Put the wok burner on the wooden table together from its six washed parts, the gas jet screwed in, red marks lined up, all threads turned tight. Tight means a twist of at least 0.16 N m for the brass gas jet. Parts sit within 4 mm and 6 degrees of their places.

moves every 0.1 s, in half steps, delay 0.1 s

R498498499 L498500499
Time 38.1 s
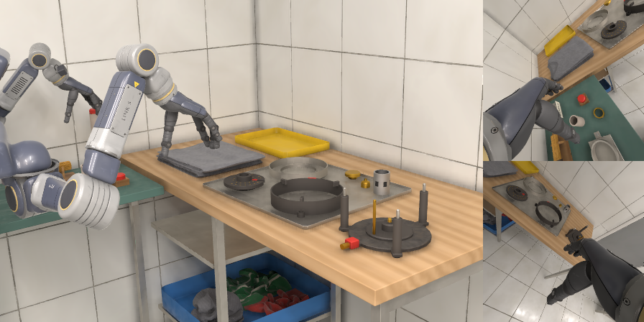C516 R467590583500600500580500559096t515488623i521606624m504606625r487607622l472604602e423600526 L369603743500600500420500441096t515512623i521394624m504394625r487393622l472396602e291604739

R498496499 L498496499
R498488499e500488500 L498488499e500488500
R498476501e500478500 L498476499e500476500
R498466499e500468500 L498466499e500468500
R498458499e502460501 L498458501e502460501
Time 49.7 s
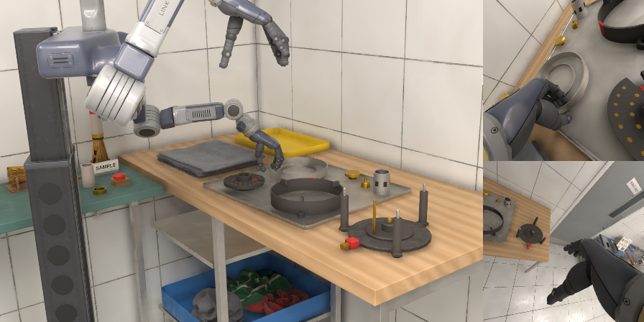C516 R505540561500600500599500515096t515488623i521606624m504606625r487607622l472604602e439550531 L520657756500600500400500505020t515471624i521436626m504436626r488435622l472433609e416614764

Lt500496500i500506500m500506500r500505500l500505500
Lt500496500i500506500m500506500r500505500l500505500
Lt500496500i500506500m500506500r500505500l500501500
Lt500496500i500506500m500506500r500505500
Lt500496500i500506499m500505499r500505500
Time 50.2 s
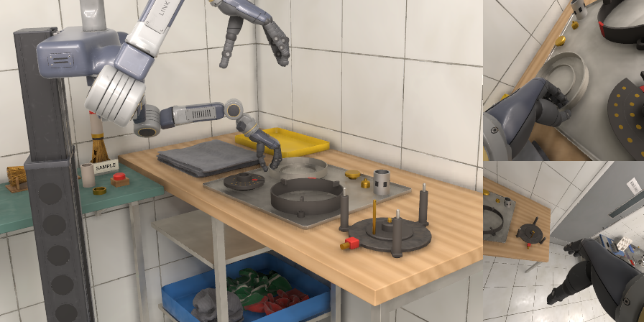C516 R505540561500600500599500515096t515488623i521606624m504606625r487607622l472604602e439550531 L520657756500600500400500505004t515464624i521445626m504445626r488443622l472438609e416613764

Lt500496500i500504499m500501499r500506500
Lt501494498i500504498m500503498r500502499l500501500
Lt502478491i499511496m500507497r500504498l500502500
Lt505465482i498518492m501510495r501506497
Lt505462478i498520490m501511494l500503499
L498498501i498520489m501512494
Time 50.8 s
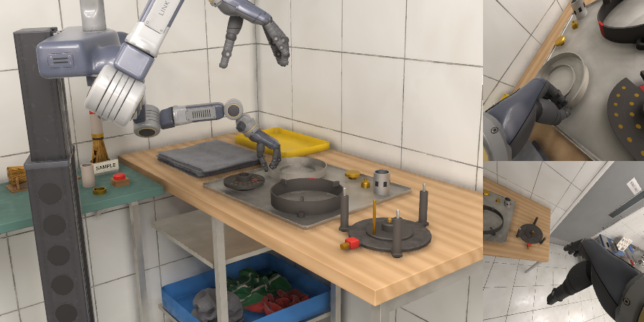C516 R505540561500600500599500515096t515488623i521606624m504606625r487607622l472604602e439550531 L519657756500600500400500505000t515461624i521450625m504449625r487446622l472439609e416613764

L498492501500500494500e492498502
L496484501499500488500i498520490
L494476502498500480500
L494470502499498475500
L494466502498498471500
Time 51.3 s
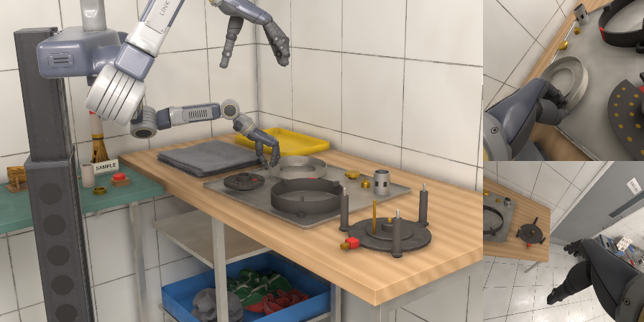C516 R505540561500600500599500515096t515488623i521606624m504606625r487607622l472604602e439550531 L520655756509600499401509506000t515460624i521449625m503449625r487447622l472441608e412615763

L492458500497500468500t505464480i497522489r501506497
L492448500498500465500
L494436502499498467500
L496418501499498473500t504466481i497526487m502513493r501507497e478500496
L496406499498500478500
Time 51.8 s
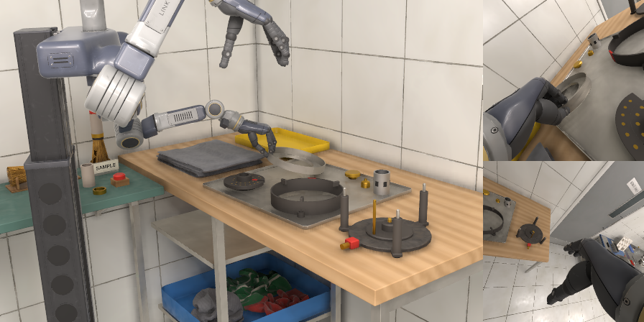C516 R505540561500600500599500515096t515488623i521606624m504606625r487607622l472604602e439550531 L519642756537593498407537505000t516459623i522445627m503449626r487446622l472442608e401621756

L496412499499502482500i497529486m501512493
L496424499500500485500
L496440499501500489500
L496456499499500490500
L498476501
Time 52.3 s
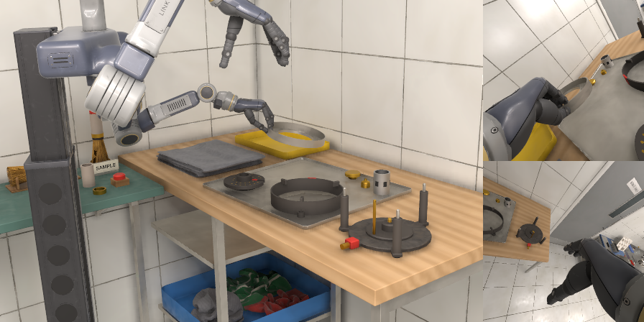C516 R505540561500600500599500515096t515488623i521606624m504606625r487607622l472604602e439550531 L519621756549587498413549504000t517459623i521445627m503449626r488447622l472442608e399618759

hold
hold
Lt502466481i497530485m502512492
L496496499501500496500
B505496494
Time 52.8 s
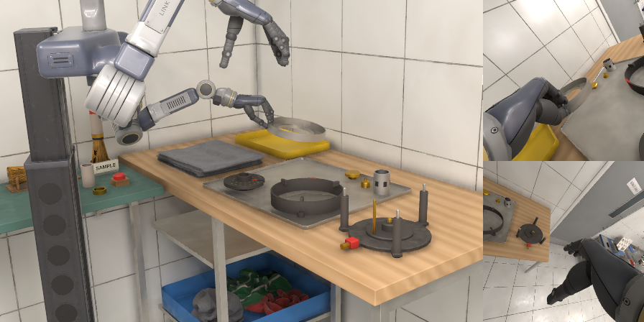C516 R505540561500600500599500515096t515488623i521606624m504606625r487607622l472604602e439550531 L519618756550586497414551504000t516459623i521445627m503449626r488447622l472442608e400618759

B514488483
B524479470
B532471460
B539465451
Lt501467481m503512492 B544461445
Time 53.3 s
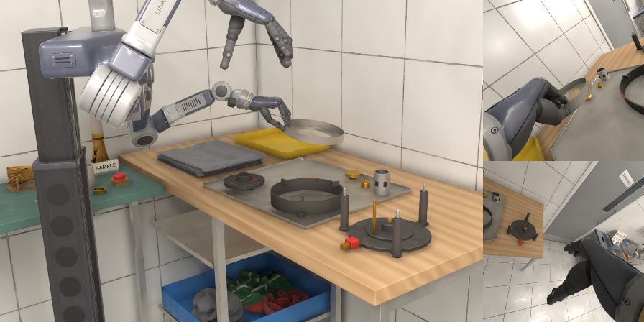C516 R507540547500600499600500507096t515488623i521606624m504606625r487607622l472604602e440550522 L537618739551586493415551511000t516459623i521445627m502450625r488448622l472442608e418618751

B546459442
L496494501501500496500 B545458442
L494494502t500466482m498511494 B543460445
B539464450
B534470457
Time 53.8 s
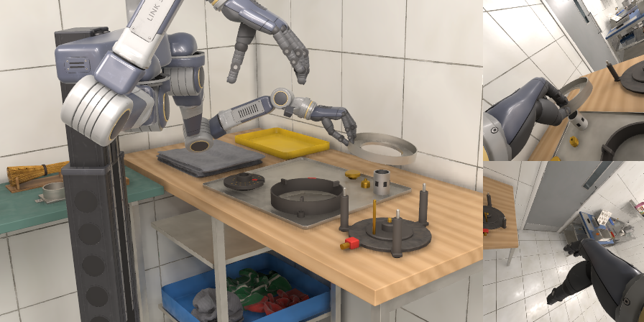C516 R509540505500600500599500485096t515488623i521606624m504606625r487607622l472604602e437550496 L580619687548586482419551529000t517460623i522446627m508449626r488448622l472442608e465618725

Lm499512493 B526477466
B518485477
B508493490
hold
hold
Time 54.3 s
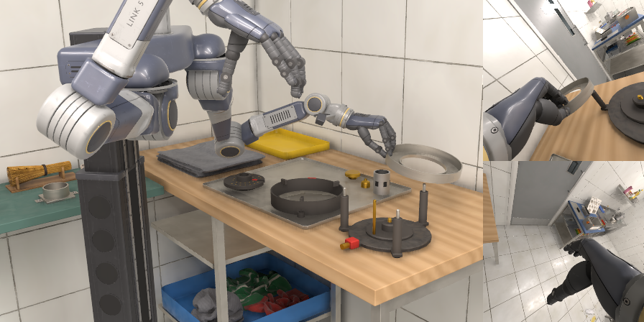C516 R505541483500600500597500474096t515488623i521606624m504606625r487607622l472604602e433550483 L596618656546586477423551538000t516460623i521446627m504449626r488447622l472442608e487618707

hold
hold
Lt501466482i497529485m501513492
hold
hold
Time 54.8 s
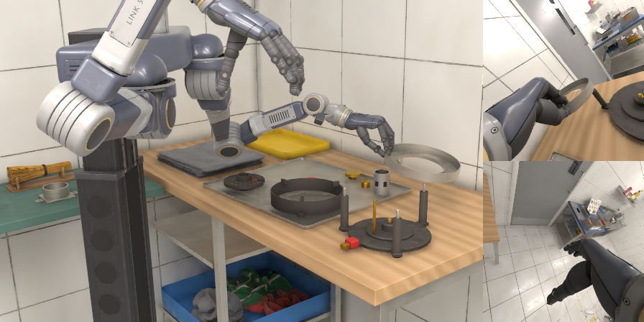C516 R505540484500600500597500475096t515488623i521606624m504606625r487607622l472604602e433550483 L596619657546586477423551538000t516460623i521446627m504449626r488447622l472442608e487618708

hold
hold
L490498495499506496500
L482500487496514495500
L474500480496520493500
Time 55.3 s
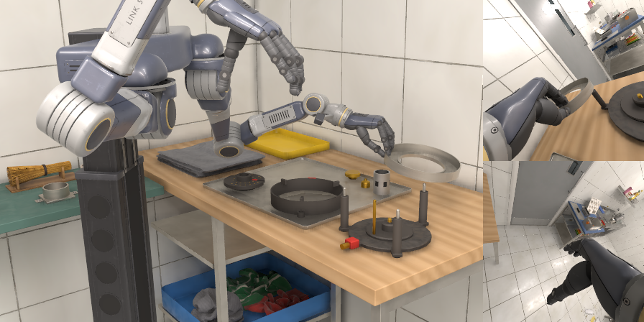C516 R505540484500600500597500475096t515488623i521606624m504606625r487607622l472604602e433550483 L595619657546586476424552539000t516460624i521446627m506449626r488447622l472442608e486618708

L468500476495524491500
L462500469493528491500
L459500466491532492500
L459500464491534492500
L459502464490534493500
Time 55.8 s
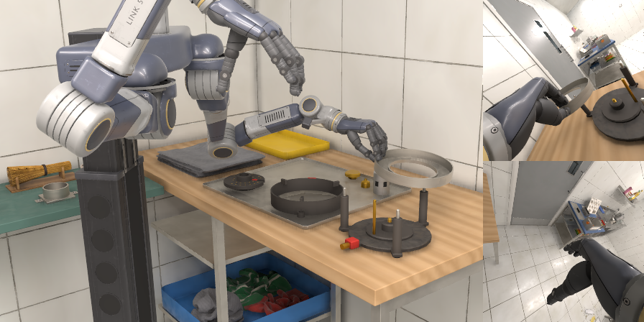C516 R505540484500600500597500475096t515488623i521606624m504606625r487607622l472604602e433550483 L587619649543582462438557553000t516460624i521446627m506449626r488447622l472442608e481619707

L459502466490534495500t500467483
L460502468490532495500
L465500471492528494500
L471500477492524494500
L479498483493518496500e508500500
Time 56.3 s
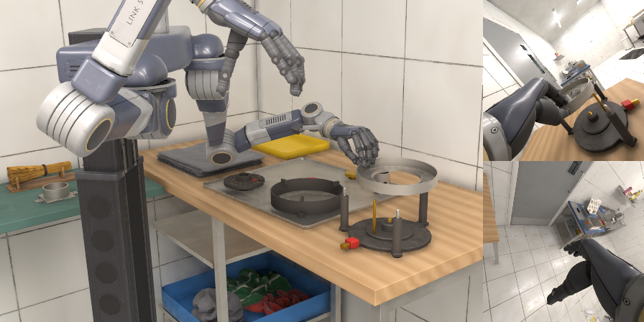C516 R505540484500600500597500475096t515488623i521606624m504606625r487607622l472604602e433550483 L576621639532577445458564565000t516460624i521446627m506449626r488447622l472442608e481623703

L484498488495512497500e507498502
L490498495496506499500e504500499
Le501502496
hold
hold
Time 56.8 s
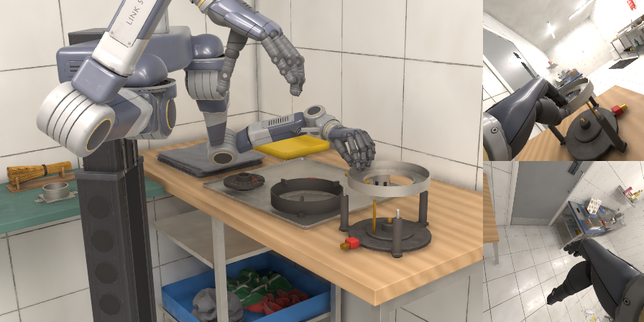C516 R505540484500600500597500475096t515488623i521606624m504606625r487607622l472604602e433550483 L573621635527575440465566567000t516460624i521446627m506449626r488447622l472442608e482623704

L499508498496500501500
L500522494497500505500
L502542491497500505500
L500560492497500503500
L499578496497500503500
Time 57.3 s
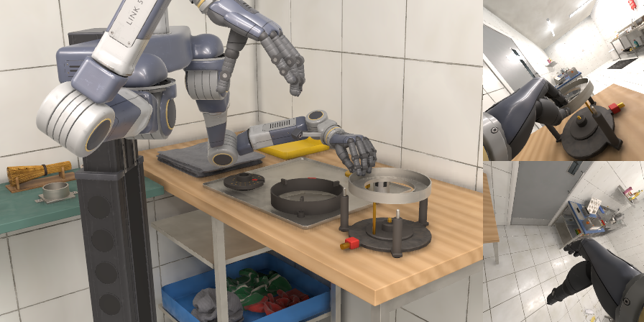C516 R505540484500600500597500475096t515488623i521606624m504606625r487607622l472604602e433550483 L573627634524576439463565566000t516460624i521446627m506450626r488447622l472442608e482624702

L498584501e487520470
L498576501
L499562502m499513491
L499544502
L501526504
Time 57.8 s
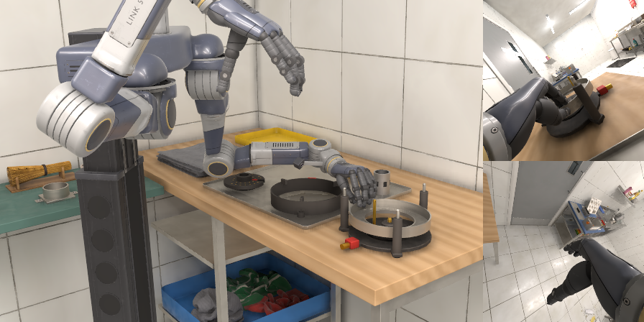C516 R505540484500600500597500475096t515488623i521606624m504606625r487607622l472604602e433550483 L573648633522576439462565566000t516460624i521446627m506450626r488447622l472442608e479629694

L501510502
L499502502
hold
hold
L499500502497500497500
